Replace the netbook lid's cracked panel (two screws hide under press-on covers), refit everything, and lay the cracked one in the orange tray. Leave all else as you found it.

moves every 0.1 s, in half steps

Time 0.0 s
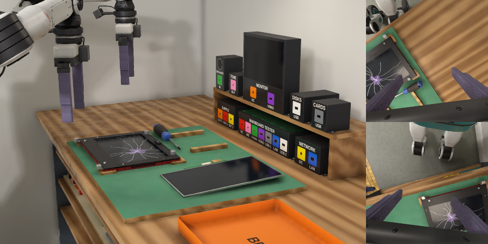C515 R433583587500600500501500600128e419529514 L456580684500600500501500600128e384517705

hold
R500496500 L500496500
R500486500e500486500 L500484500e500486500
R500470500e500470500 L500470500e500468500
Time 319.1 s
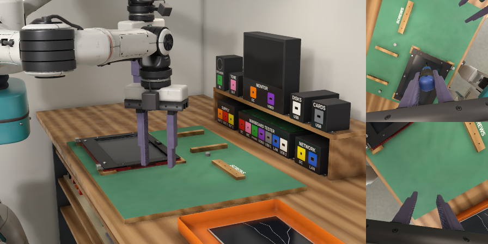C515 R487601544500600500596500471050e447529480 L476572602500600500451500413031e428495660

L530496513500394500500
L530496513500394500500
L530496513500394500500
L530496513500394500500
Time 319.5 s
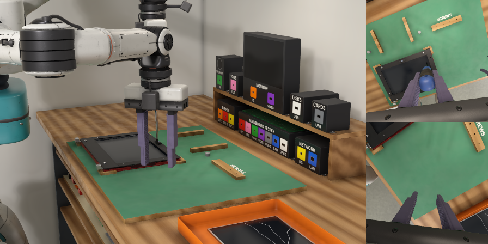C515 R487601544500600500596500471050e447529480 L483571605500600500531500405031e428494656

L530496513500394500500
L532496512502394499500e505510482
L533494514502394499500e511518488
L530496513500402500500e511520491
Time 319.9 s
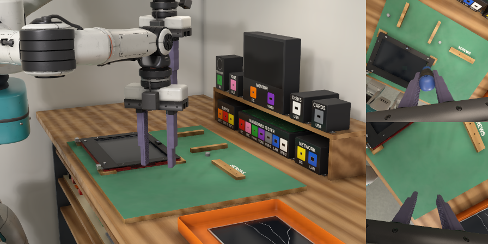C515 R487601543500600500596500471050e447529480 L490570608500600500591500458031e429497652

L518498508500440500500
L504500502500480500500
hold
hold
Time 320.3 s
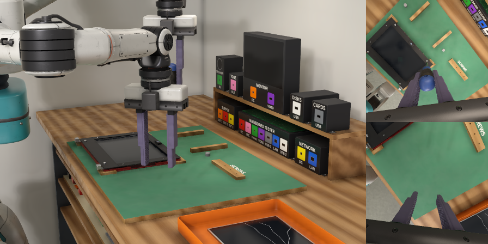C515 R487601543500600500596500471050e447529480 L492570609500600500599500484031e430498651

L500514500500504500500
L500530500500508500500
L500536500500508500500
L500532500500508500500
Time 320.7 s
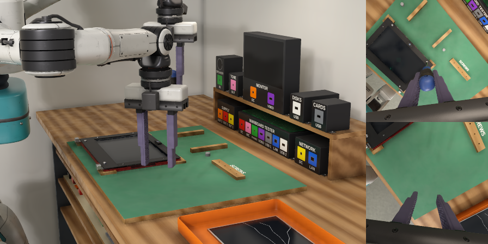C515 R487601544500600500596500471050e447529480 L492575609500600500598500479031e431500652

L500526500
L500518500500510500500
L500510500500546500500
L497504500500588500500
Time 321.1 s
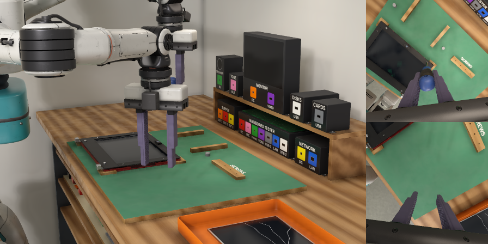C515 R487601543500600500596500471050e447529480 L492579609500600500593500462031e432502653

L497504503500606500500
L497504503500610500500
L498504504500610500500
L500504503500610500500
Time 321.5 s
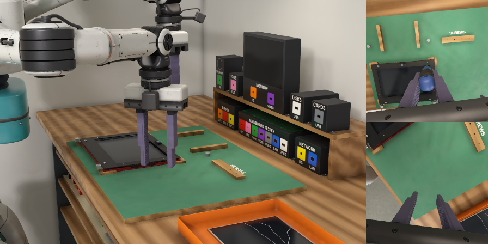C515 R487601543500600500596500471050e447529480 L492579609501600500535500406031e433505656

L500504503501610502500
L500504503500610500500
L501504504500610500500
L501504504500610500500e504510505
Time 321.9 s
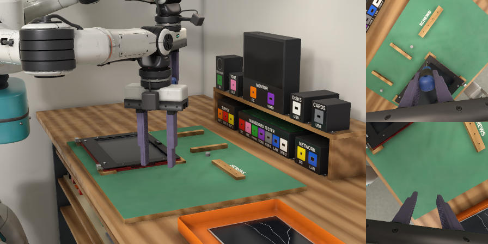C515 R487601544500600500596500471050e447529480 L492579610500600500454500411031e434508658

L503504503500610500500
L503504503501610502500
L503504503501610502500
L501504502500610500500
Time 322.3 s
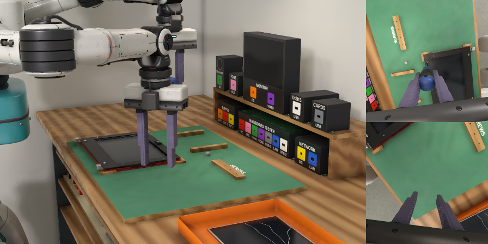C515 R487601543500600500596500471050e447529480 L492579610500600500403500475031e435511659

L501504502500608500500
L503504500500608500500
L503504500500610500500
L504504499500610500500
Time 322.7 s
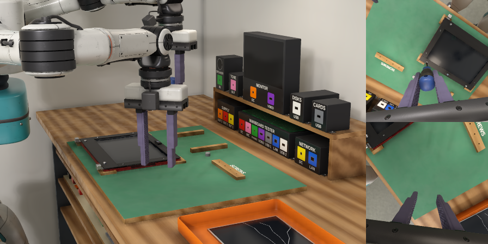C515 R487601543500600500596500471050e447529480 L493579610500600500416500554031e436513660

L503504497500610500500
L503504497500610500500e502504496
L502504499500610500500
L500504497500602500500
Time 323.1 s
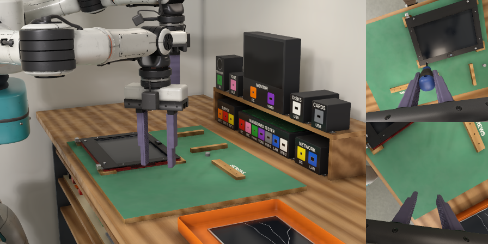C515 R487601543500600500596500471050e447529480 L493579610500600500484500599031e436515659

L502504499500564500500
L500504500
L500504500500504500500
hold
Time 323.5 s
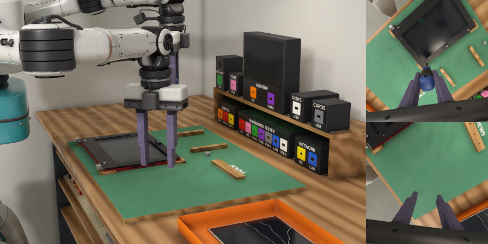C515 R487601544500600500596500471050e447529480 L493579610500600500513500599031e436515659

hold
L500496500
L500488500500492500500
L498488501500452500500
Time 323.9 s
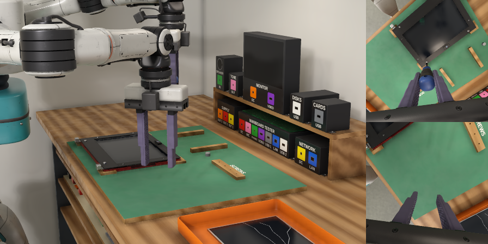C515 R487601544500600500596500471050e447529480 L493578610500600500505500600031e436515659

L498494501500410500500
L500498503500390500500
L500500503500388500500
L497500503500388500500
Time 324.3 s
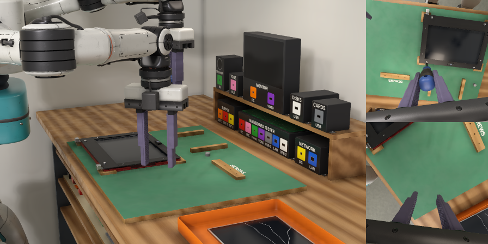C515 R487601544500600500596500471050e447529480 L493577610500600500430500572031e436513659

L497500503500388500500
L497500500500388500500e494484500
L497500500500386500500
L497498500500386500500
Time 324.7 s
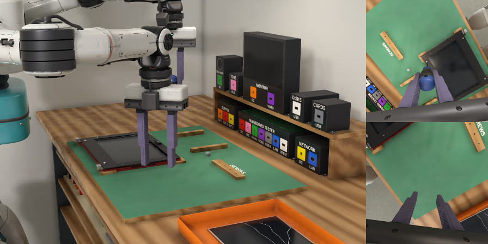C515 R487601543500600500596500471050e447529480 L492577610500600500400500493031e435510659

L499500498500388500500
L499500498500388500500
L497498497500386500500
L497500497500386500500
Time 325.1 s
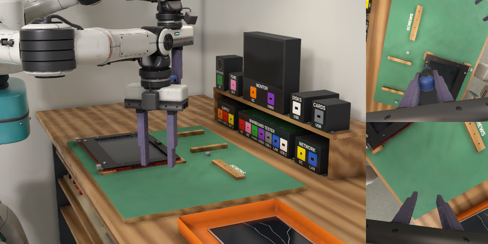C515 R487601544500600500596500471050e447529480 L492577610500600500441500419031e434508658

L499500496500388500500e493482492
L500500497502388499500
L500500497502388499500
L500500497500388500500
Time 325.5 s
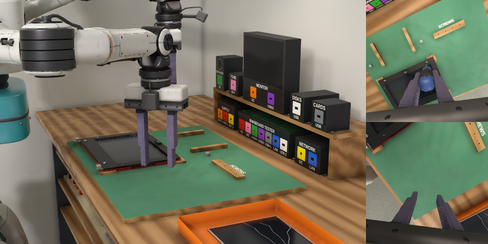C515 R487601543500600500596500471050e447529480 L492578609500600500523500403031e433505656

L502500499500386500500
L502500499500386500500
L502498499500388500500
L502498499500388500500e493484482
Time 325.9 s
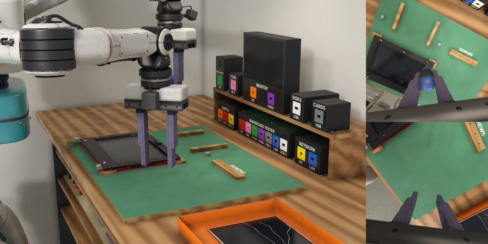C515 R487601544500600500596500471050e448529480 L492578609500600500589500455031e432503654

L502502499500396500500e496494490
L503508500500436500500
L501514502500486500500
L498510501500544500500
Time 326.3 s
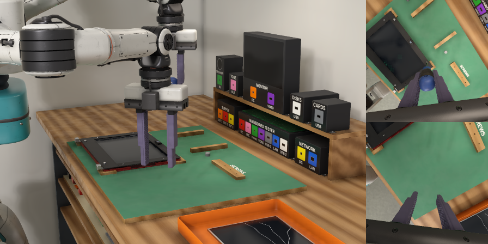C515 R487601544500600500596500471050e447529480 L493579609500600500599500486031e432502653

L497506500500590500500
L497506500500610500500
L497506503500616500500
L497506503500616500500
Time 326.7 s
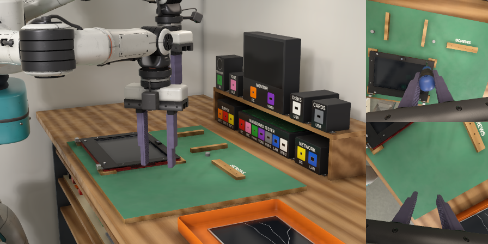C515 R487601543500600500596500471050e447529480 L492579609501600500557500418031e433505656

L498506504500616500500
L500506503501616502500
L500506503501614502500
L500506503500614500500
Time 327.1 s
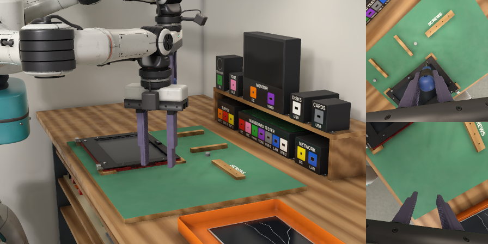C515 R487601543500600500596500471050e447529480 L492579610500600500475500403031e434508658

L501506504500616500500
L501506504500616500500
L503506503500616500500
L503506503501616502500
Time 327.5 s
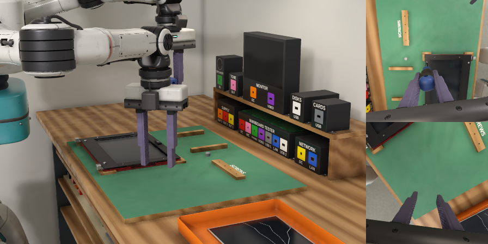C515 R487601544500600500596500471050e447529480 L492579610500600500410500457031e435511660

L504506502501614502500
L504506502500614500500
L503506500500616500500
L503506500500616500500e501508502
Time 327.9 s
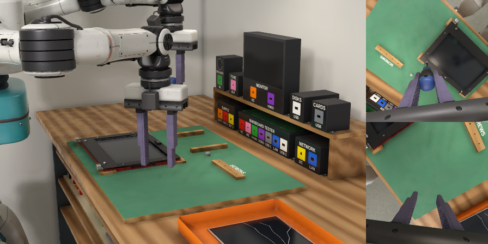C515 R487601544500600500596500471050e447529480 L493579610500600500409500541031e436514660

L503506500500616500500
L502506499500616500500
L503506497500616500500
L503506497500614500500
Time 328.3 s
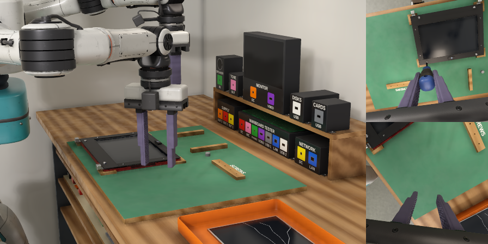C515 R487601544500600500596500471050e447529480 L493579610500600500473500596031e436516659

L502506499500606500500
L502506499500568500500
hold
L500506500
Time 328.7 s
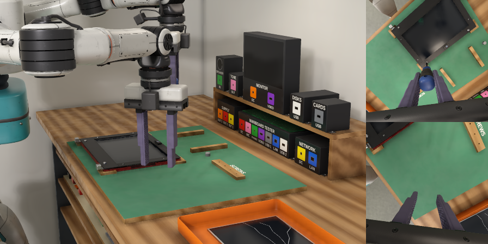C515 R487601543500600500596500471050e447529480 L493579610500600500512500599031e437517659

L500506500500502500500
hold
hold
L500496500
L500488500500494500500
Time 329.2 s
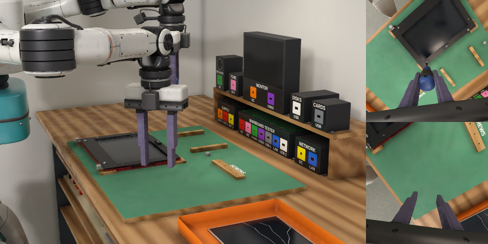C515 R487601544500600500596500471050e447529480 L493579610500600500512500599031e437517659

L498488501500452500500
L498494501500410500500
L500498503500392500500
L500500503500388500500e496484501
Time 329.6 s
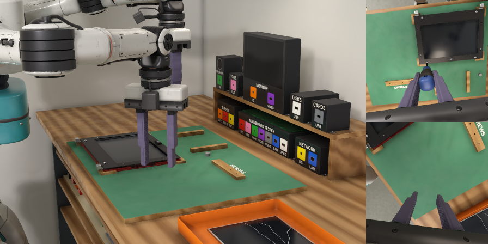C515 R487601544500600500596500471050e447529480 L493577610500600500447500585031e436515659

L497500503500386500500
L497500503500386500500
L498500501500388500500
L497500500500388500500
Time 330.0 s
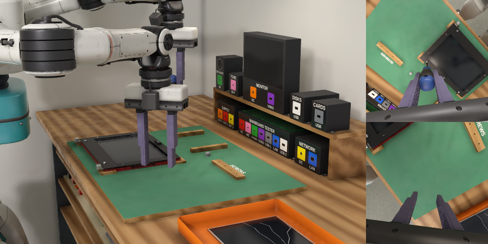C515 R487601544500600500596500471050e447529480 L493578611500600500401500515031e436512659

L496500498500388500500
L499498498500386500500
L499498498500386500500
L497500497500388500500
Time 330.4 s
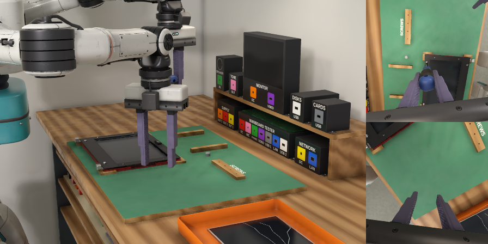C515 R487601544500600500596500471050e447529480 L492577610500600500425499434031e435510659

L499500498502388499500
L499500498502388499500e493482492
L499500496500388500500
L500500497500386500500
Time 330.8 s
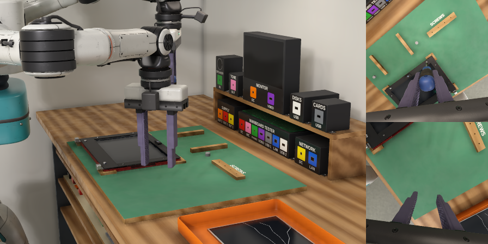C515 R487601543500600500596500471050e447529480 L492578610500600500502500400031e434507658

L502500499500386500500
L500500497500388500500
L502498496500388500500
L503500497500386500500
